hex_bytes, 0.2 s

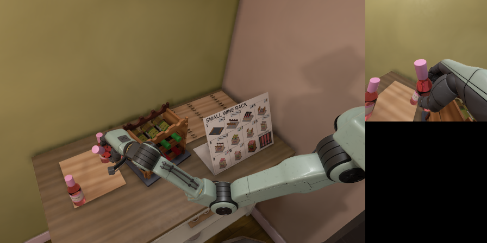R -241 756 588, -39 90 21, -48 -39 79, 39, tips 19 28 149, 31 85 150, 7 87 150, -14 51 67. Base. Camera 1012, 4 70 72, 100 -6 0

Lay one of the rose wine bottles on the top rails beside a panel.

79A82E71D7F279065FCA8800800800800800800800800800800800800800800800
